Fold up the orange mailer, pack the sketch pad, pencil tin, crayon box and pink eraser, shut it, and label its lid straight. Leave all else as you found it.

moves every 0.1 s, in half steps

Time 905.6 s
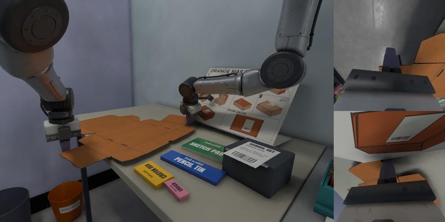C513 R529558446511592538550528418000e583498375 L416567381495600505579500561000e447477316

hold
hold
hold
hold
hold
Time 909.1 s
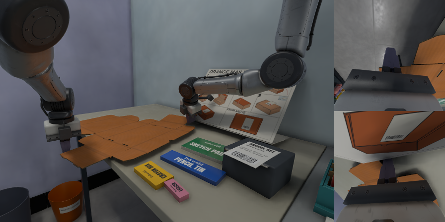C513 R529558446511591539550529418000e583498375 L416567381495600505579500561000e447477316

hold
hold
hold
hold
hold
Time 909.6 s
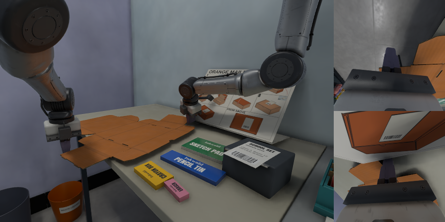C513 R529558447512591539550529418000e583498375 L416567381495600505579500561000e447477316

hold
hold
hold
hold
hold
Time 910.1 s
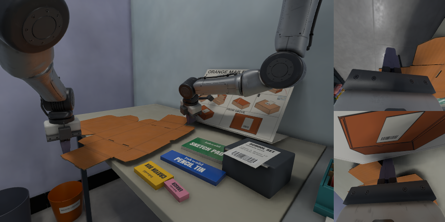C513 R530559447512591539550528418000e583498375 L416567381495600505579500561000e447477316

hold
hold
hold
hold
hold
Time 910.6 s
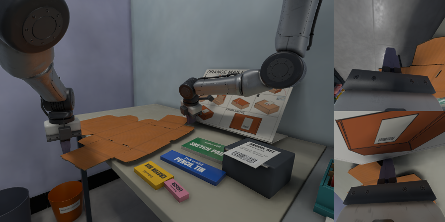C513 R530559446512591539550528418000e583498375 L416567381495600505579500561000e447477316

hold
hold
hold
hold
hold
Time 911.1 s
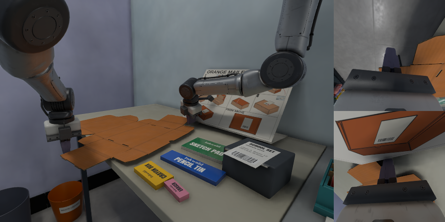C513 R530559446512591539550528418000e583498375 L416567381495600505579500561000e447477316

hold
hold
hold
hold
hold
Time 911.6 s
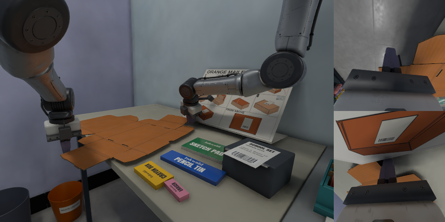C513 R530559446512591539550528418000e583498375 L416567381495600505579500561000e447477316

hold
hold
hold
hold
hold
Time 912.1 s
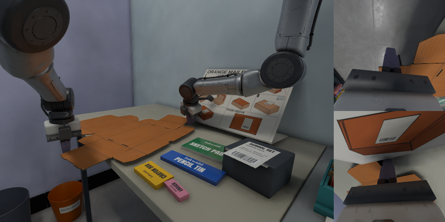C513 R530559446512591539550528418000e583498375 L416567381495600505579500561000e447477316

hold
hold
hold
hold
hold
hold
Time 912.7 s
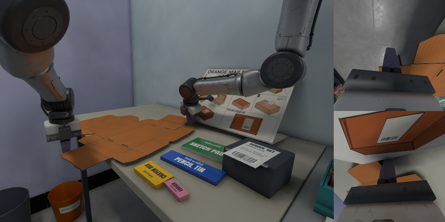C513 R530559446512591539550528418000e583498375 L416567381495600505579500561000e447477316

hold
hold
hold
hold
hold
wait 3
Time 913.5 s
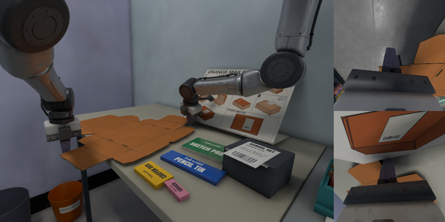C513 R530559446512591539550528418000e583498375 L416567381495600505579500561000e447477316

hold
hold
hold
hold
hold
hold
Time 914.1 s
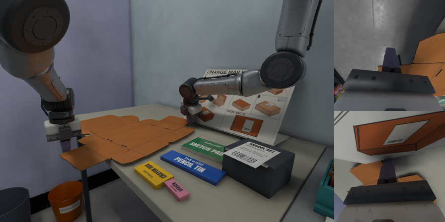C513 R530559447512591539550528418000e583498375 L416567381495600505579500561000e447477316

hold
hold
hold
hold
hold
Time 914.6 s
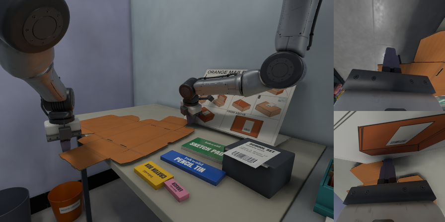C513 R530559446512591539550528418000e583498375 L416567381495600505579500561000e447477316

hold
hold
hold
hold
hold
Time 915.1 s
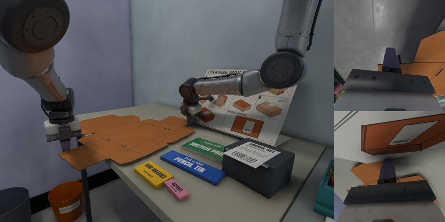C513 R530559446512591539550528418000e583498375 L416567381495600505579500561000e447477316

hold
hold
hold
hold
hold
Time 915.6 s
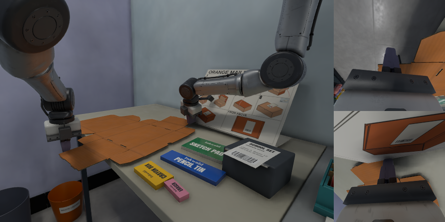C513 R530559446512591539550528418000e583498375 L416567381495600505579500561000e447477316

hold
hold
hold
hold
hold
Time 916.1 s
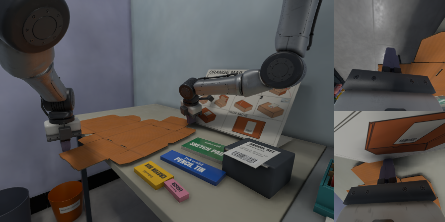C513 R530559446512591539550528418000e583498375 L416567381495600505579500561000e447477316

hold
hold
hold
hold
hold
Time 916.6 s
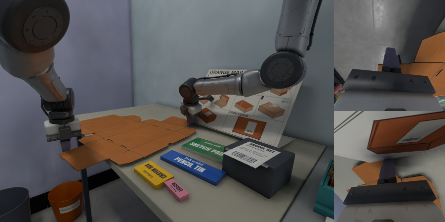C513 R530559446512591539550528418000e583498375 L416567381495600505579500561000e447477316

hold
hold
hold
hold
hold
hold
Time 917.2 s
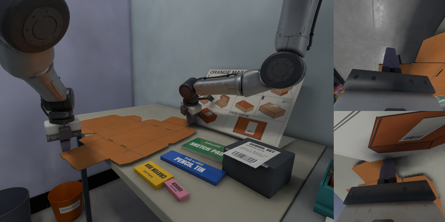C513 R530559446512591539550528418000e583498375 L416567381495600505579500561000e447477316

hold
hold
hold
hold
hold
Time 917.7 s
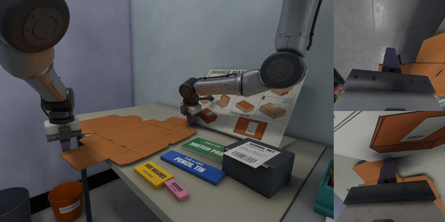C513 R530559446512591539550528418000e583498375 L416567381495600505579500561000e447477316

hold
hold
hold
hold
hold
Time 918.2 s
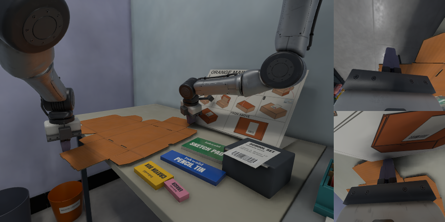C513 R530559446512591539550528418000e583498375 L416567381495600505579500561000e447477316

hold
hold
hold
hold
hold
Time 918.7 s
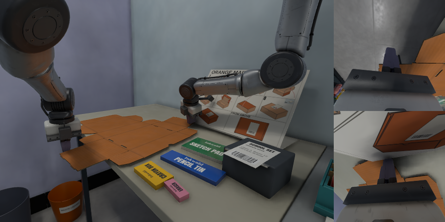C513 R530559446512591539550528418000e583498375 L416567381495600505579500561000e447477316

hold
hold
hold
hold
hold
